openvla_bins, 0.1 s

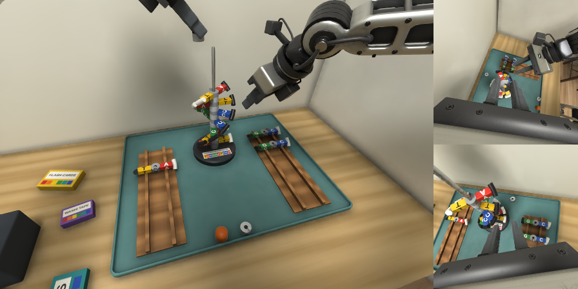R 87 -106 477, -37 31 88, 77 -43 47, 26. L -38 -230 390, 60 43 67, 34 62 -70, 22. Base. Head -12 42. Camera 429, 0 -75 -66

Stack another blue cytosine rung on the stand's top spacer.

134 131 133 127 118 118 60 129 128 128 128 128 128 1 128 128 128 128 128
